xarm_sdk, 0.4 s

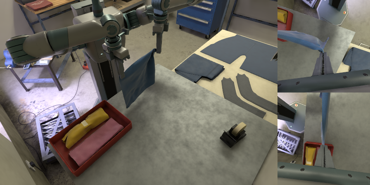R 515 -118 303, 4 4 -100, 98 19 4, 2. L 462 161 303, 5 -5 -100, -63 78 -7, 3. Base. Camera 1130 -391 887, -58 35 -73, 56 83 -5
right.set_servo_cartesian([515.3, -117.7, 303.0, 177.6, -2.0, 101.2])
right.set_gripper_position(13)
left.set_servo_cartesian([461.6, 161.3, 302.7, -175.9, 0.7, -141.0])
left.set_gripper_position(20)
base.move(0.0, 0.0, 0.0)

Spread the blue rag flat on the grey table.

right.set_servo_cartesian([517.6, -117.6, 285.1, 179.6, -1.9, 101.1])
right.set_gripper_position(0)
left.set_servo_cartesian([463.2, 161.4, 284.4, -177.4, -0.7, -141.3])
left.set_gripper_position(6)
base.move(-0.1, -0.1, 0.0)
